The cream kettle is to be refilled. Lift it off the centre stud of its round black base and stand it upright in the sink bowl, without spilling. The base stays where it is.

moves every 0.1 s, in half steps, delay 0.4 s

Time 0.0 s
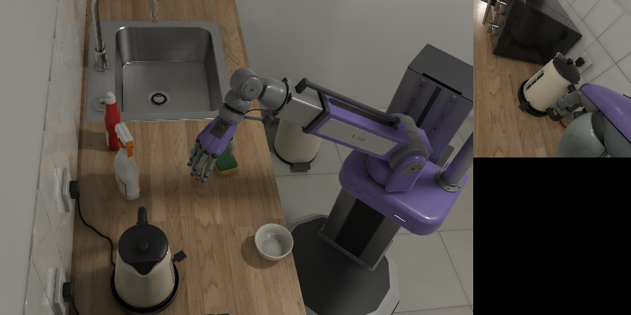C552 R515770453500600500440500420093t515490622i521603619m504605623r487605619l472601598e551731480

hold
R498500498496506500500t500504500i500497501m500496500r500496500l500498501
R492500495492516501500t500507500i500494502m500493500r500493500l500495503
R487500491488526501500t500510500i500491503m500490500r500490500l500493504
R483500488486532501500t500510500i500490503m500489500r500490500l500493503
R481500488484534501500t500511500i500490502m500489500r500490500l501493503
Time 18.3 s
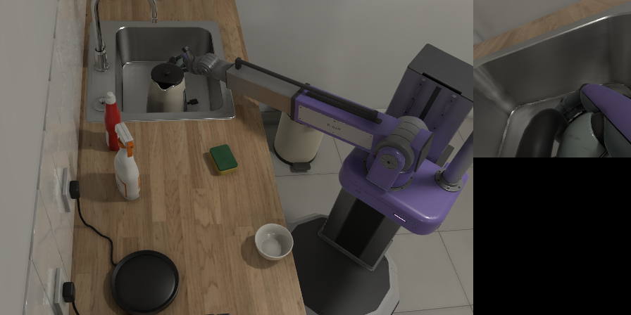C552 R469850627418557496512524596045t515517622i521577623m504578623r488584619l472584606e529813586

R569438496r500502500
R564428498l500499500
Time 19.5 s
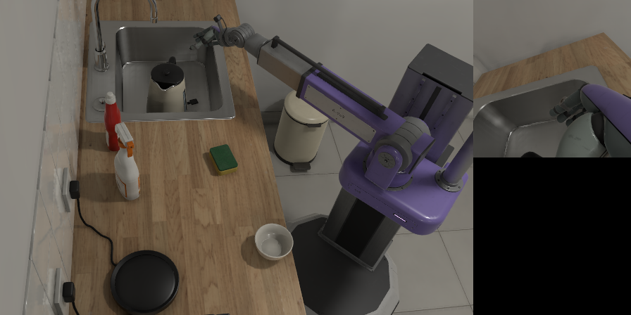C552 R495812627418557496512524596069t515505622i521590623m504590623r488591619l472590603e553782584

hold
hold
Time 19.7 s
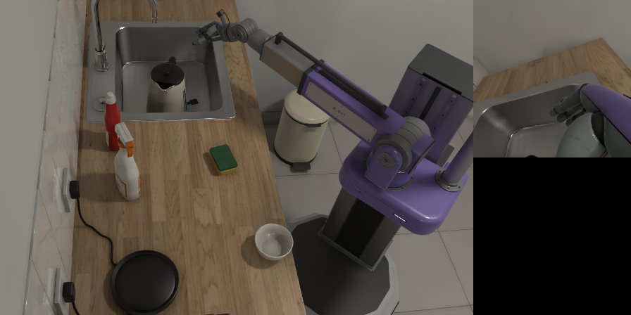C552 R497808627418557496512524596069t515505622i521590623m504590623r488591619l472591603e555777584

hold
hold
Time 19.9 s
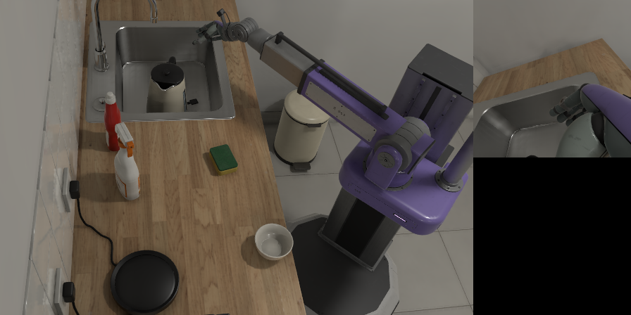C552 R497808627418557496512524596069t515505622i521590623m504590623r488591619l472590603e555777584

hold
hold
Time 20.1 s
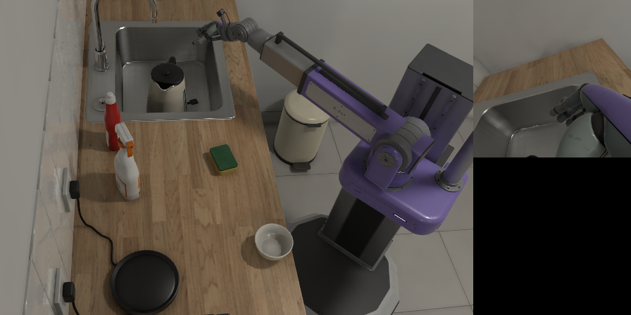C552 R497808627418557496512524596069t515505622i521590623m504590623r488591619l472591603e555777584

hold
hold
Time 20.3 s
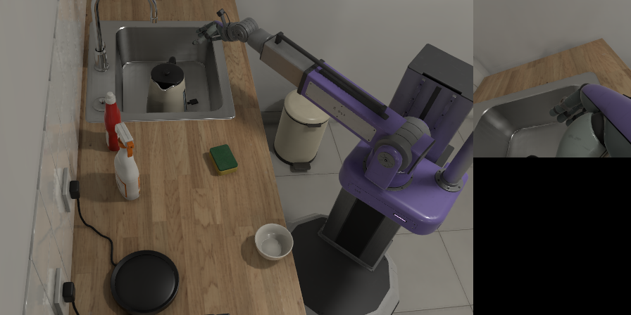C552 R497808627418557496512524596069t515505622i521590623m504590623r488591619l472590603e555777584

hold
hold
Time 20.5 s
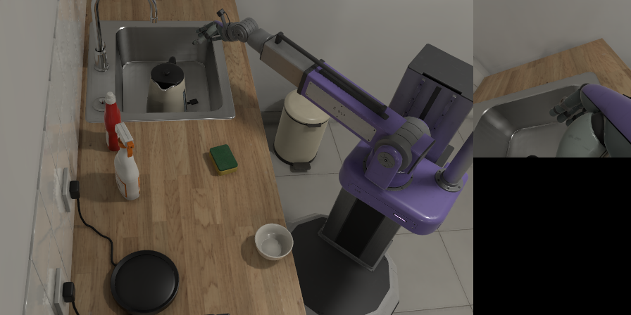C552 R497808627418557496512524596069t515505622i521590623m504590623r488591619l472591603e555777584

done
